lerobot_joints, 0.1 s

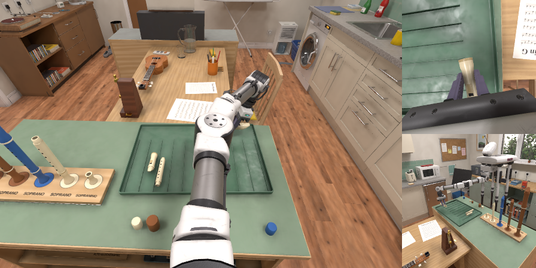R joints -4 88 95 37 -78 -99 47, 909 -100 76, -6 34 -94, 98 18 0, 25. Torso joints 669. Base. Camera 252 4 645, 73 3 -69, 5 -100 0
{"j1.pos": -4.0, "j2.pos": 87.8, "j3.pos": 94.6, "j4.pos": 37.0, "j5.pos": -77.6, "j6.pos": -99.0, "j7.pos": 47.3, "grip.pos": 22, "t1.pos": 668.6, "forward.pos": 0.0, "left.pos": 0.0, "turn_left.pos": 0.0}

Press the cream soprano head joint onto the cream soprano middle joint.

{"j1.pos": -4.3, "j2.pos": 89.5, "j3.pos": 93.5, "j4.pos": 37.4, "j5.pos": -77.6, "j6.pos": -101.1, "j7.pos": 47.6, "grip.pos": 0, "t1.pos": 668.6, "forward.pos": 0.0, "left.pos": 0.1, "turn_left.pos": 0.0}
